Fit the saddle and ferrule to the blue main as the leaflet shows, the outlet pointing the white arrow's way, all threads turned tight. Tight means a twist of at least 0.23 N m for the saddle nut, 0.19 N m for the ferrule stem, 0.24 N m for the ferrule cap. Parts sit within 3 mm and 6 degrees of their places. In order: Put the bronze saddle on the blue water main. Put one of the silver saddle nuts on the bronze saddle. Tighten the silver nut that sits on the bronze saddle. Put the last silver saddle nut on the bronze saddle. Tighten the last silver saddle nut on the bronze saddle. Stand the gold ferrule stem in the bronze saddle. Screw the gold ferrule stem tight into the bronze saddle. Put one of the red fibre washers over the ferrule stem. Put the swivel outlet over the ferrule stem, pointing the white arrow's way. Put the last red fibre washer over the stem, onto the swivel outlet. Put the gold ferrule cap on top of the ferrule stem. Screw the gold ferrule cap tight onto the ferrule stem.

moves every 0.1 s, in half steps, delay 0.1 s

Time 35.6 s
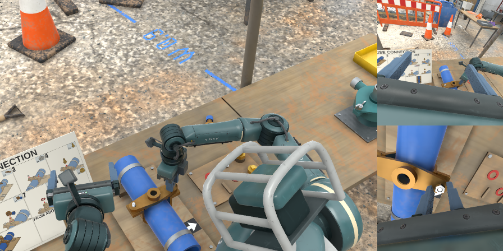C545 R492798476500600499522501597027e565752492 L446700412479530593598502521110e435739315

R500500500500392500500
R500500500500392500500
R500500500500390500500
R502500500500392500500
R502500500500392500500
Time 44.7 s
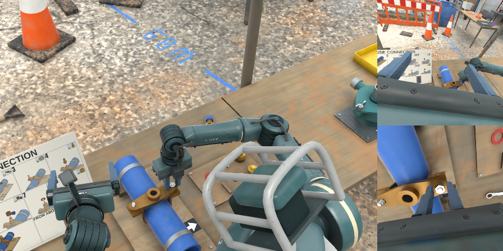C545 R492798475499600499575501566027e566752492 L446700412479530593598502521110e435739315

R500500500500390500500
R500500500500390500500
R502500500500392500500
R502500500500392500500
R500500500500390500500
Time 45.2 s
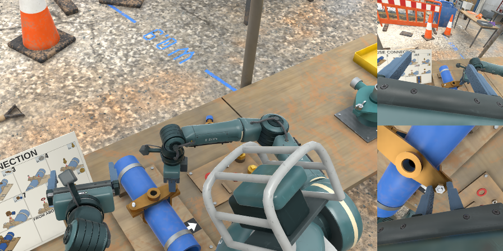C545 R492798475500600498482501598027e566752492 L446700412479530593598502521110e435739315

R500500500500390500500
R500500500500390500500
R500500500500392500500
R500500500500392500500
R500500500500392500500
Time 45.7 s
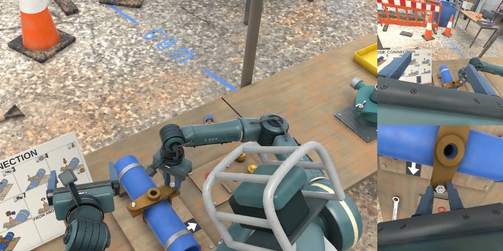C545 R492798475500600499406501534027e565752492 L446700412479530593598502521110e435739315

R500500500500392500500
R500500500500392500500
R500500500500398500500
R500500500500430500500
R500500500500474500485
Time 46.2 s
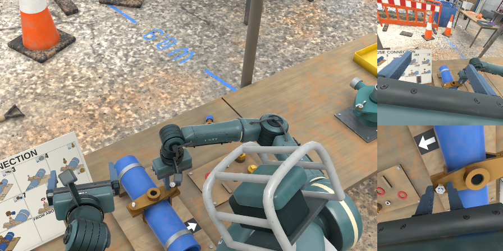C545 R492798475501600499415500447027e565752492 L446700412479530593598502521110e435739315

R500500500500536500500
R500500500500586500500
R500500500500608500500
R500500500500610500500
R502500500500610500494
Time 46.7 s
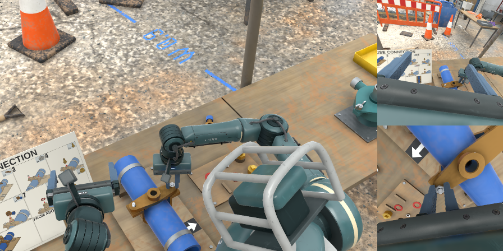C545 R492798475500600499401500515017e565752492 L446700412479530593598502521110e435739315

R502500500500610500500
R502500500500612498500
R502500500500610498500
R502500500500610500500
R502500500500612500500
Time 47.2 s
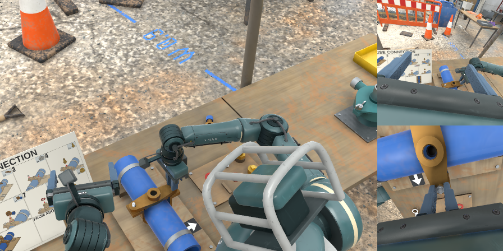C545 R492798475500600499465501594016e565752492 L446700413479530593598502521110e435739315

R502500500500608500500
R502500500500608500500
R502500500500610500500
R502500500500610500500
R502500500500612500500
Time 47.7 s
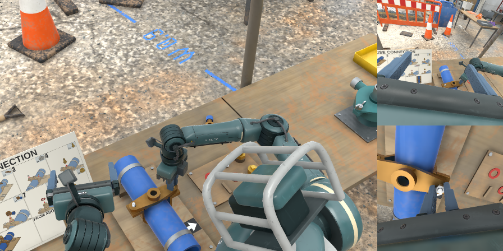C545 R492799476499600499563501578016e566752492 L446700413479530593598502521110e435739315

R502500500498610500500
R502500500498608500500
R502500500500608500500
R500500500500612500500
R500500500500602500500
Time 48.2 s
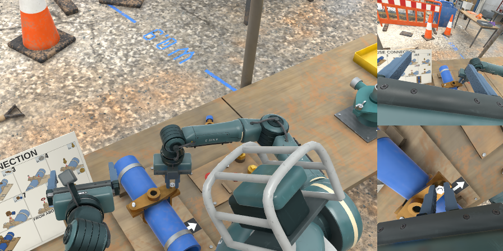C545 R492799476499600500599501484016e566752492 L446700412479530593598502521110e435739315

R500500500500562500500
R500500500500522500500
R500500500500504500500
hold
R500500500500492500511
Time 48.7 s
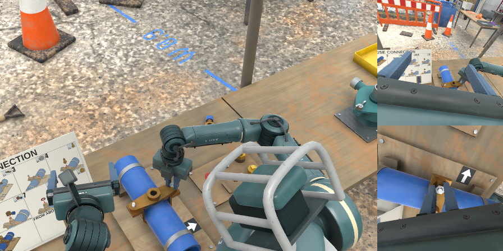C545 R492799476499600500590500457016e565753492 L446700412479530593598502521110e435739315

R500500500500454500500
R500500500500414500500
R500500500500396500500
R500500500500392500500
R500500500500390500500
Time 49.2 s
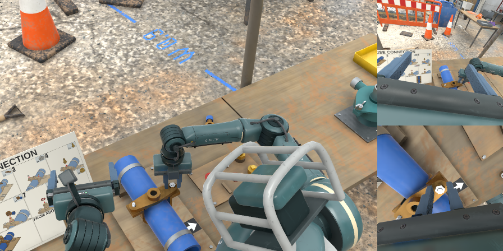C545 R492799476499600499595501530027e566753492 L446700412479530593598502521110e435739315

R500500500500390500500
R500500500500390500500
R500500498500392500500
R500500498500392500500
R500500500500392500500
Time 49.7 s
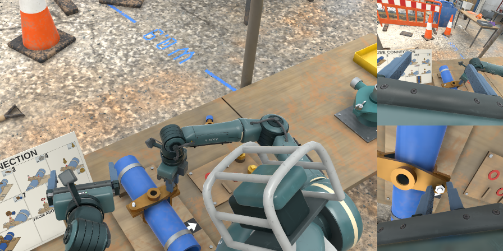C545 R492799475500600498522502597027e565752492 L446700412479530593598502521110e435739315

R500500500500392500500
R500500500500392500500
R500500500500390500500
R500500500500390500500
R500500500500392500500
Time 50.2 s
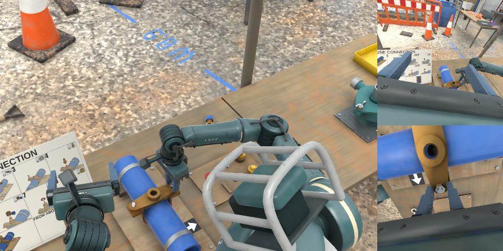C545 R492799475500600499428501569027e565752492 L446700412479530593598502521110e435739315

R500500500500390500500
R500500500500392500500
R502500500500390500500
R502500500500392500500
R500500502500398500500
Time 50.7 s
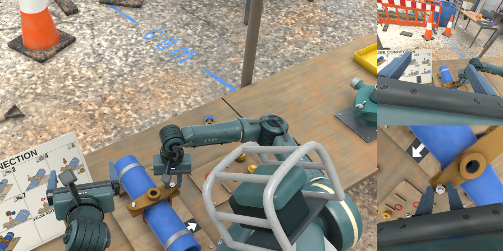C545 R493799475501600499404500473027e565752492 L446700412479530593598502521110e435739315

R498500500500432500500
R500500500500476500485
R500500500500536500500
R500500500500586500500
R500500500500606498500
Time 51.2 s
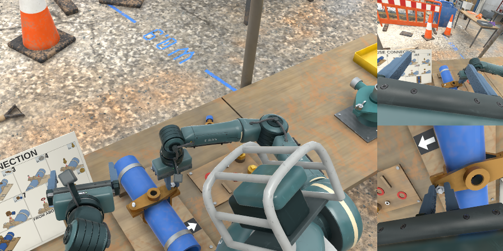C545 R492799475500600499403500474017e565752492 L446700412479530593598502521110e435739315

R500500500500610500500
R502500500500612500494
R502500500500612500500
R502500500500610500500
R502500500500608500500
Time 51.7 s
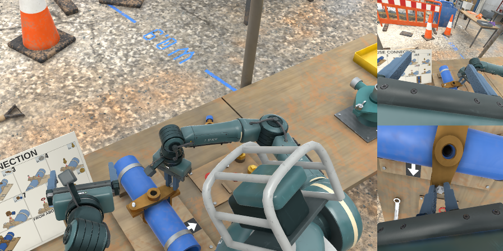C545 R492799475500600498429501571016e565752492 L446700413479530593598502521110e435739315

R502500500500610500500
R502500500500610500500
R502500500500610500500
R502500500500610500500
R502500500500612500500
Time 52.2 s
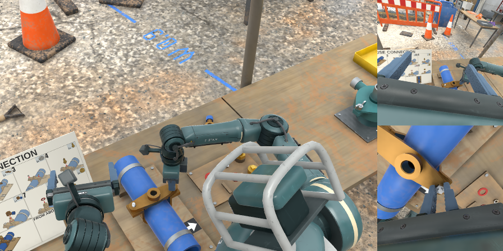C545 R492799476500600499526501597016e565753492 L446700413479530593598502521110e435739315

R502500500500610500500
R502500500500608500500
R502500500500608500500
R502500500500612500500
R502500500500610500500e500494500
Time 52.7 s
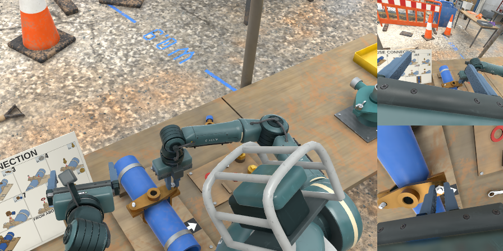C545 R492799476499600499597501526016e566753492 L446700413479530593598502521110e435739315

R500500500500610500500
R500500500500602500500
R500500500500564500500
hold
R500500500500504500500
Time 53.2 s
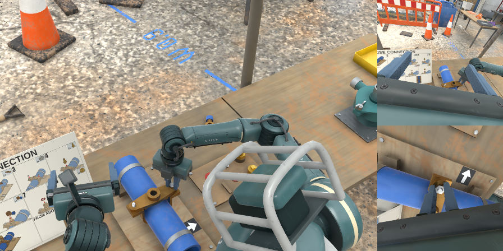C545 R492799476500600500591500458016e565752492 L446700412479530593598502521110e435739315

hold
hold
R500500500500456500511
R500500500500414500500
R500500500500398500500
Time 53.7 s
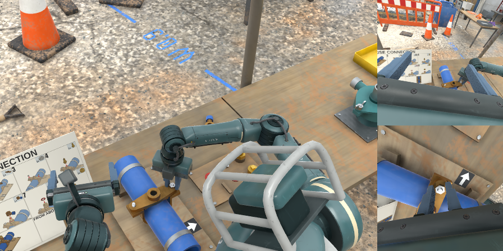C545 R492799476500600499599500488027e566752492 L446700412479530593598502521110e435739315

R500500500500400500500
R500500500500398500500
R500500500500398500500
R500500500500398500500
R500500498500398500500
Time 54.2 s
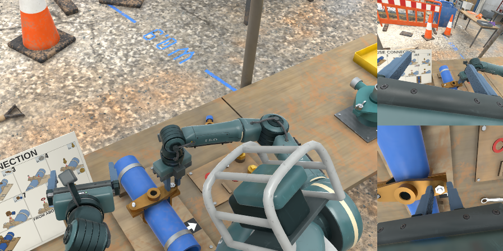C545 R492799476500600499566501575027e566752492 L446700412479530593598502521110e435739315

R500500498500400500500
R500500500500400500500
R500500500500398500500
R500500500500398500500
R500500500500398500500
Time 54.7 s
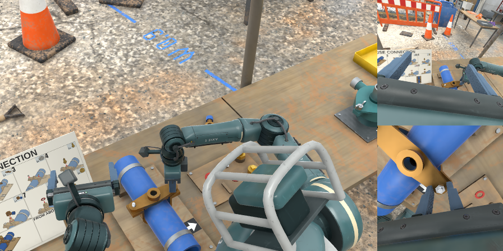C545 R492799475500600499477501597027e565752492 L446700412479530593598502521110e435739315

R500500500500398500500
R500500500500398500500
R500500500500406500500
R500500500500436500500
R500500500500476500473
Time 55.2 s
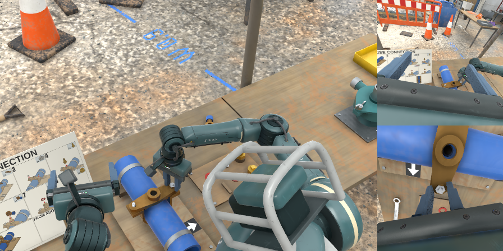C545 R492799475500600499412501547027e565752492 L446700412479530593598502521110e435739315

R500500500500532500500
R500500500500578500500
R502500500500596500500
R502500500500598500500
R500500500500600500500
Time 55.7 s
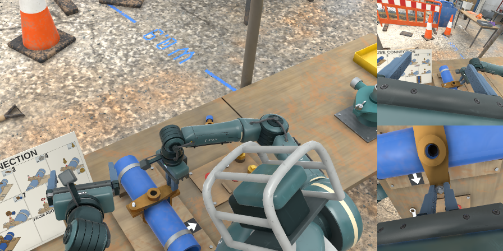C545 R492799475500600499457501590016e565752492 L446700413479530593598502521110e435739315

R500500500500600500500
R500500500498600500500
R500500500500598500500
R500500500500600500500
R500500500500600500500
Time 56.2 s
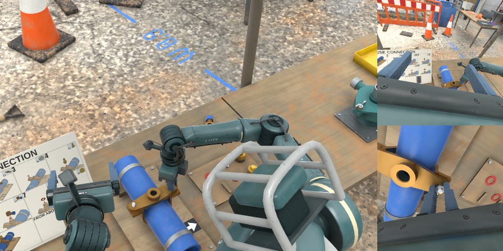C545 R492799476500600499549501587016e565752492 L446700413479530593598502521110e435739315

R500500500500598500500
R500500500500600500500
R500500500500600500500
R500500500500596500500
R500500500500576500500
